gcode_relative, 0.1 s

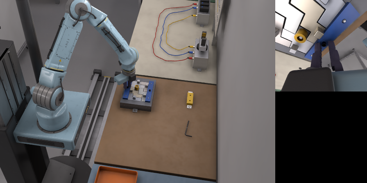R 379 260 915, 0 0 -100, -68 -74 0, 15. Base. Camera 611 -1035 2163, -10 71 -70, 99 16 2

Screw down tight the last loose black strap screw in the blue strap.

G91 G1 X-1.6 Y-0.1 Z-0.3 A0.0 B0.0 C12.7 S16.0
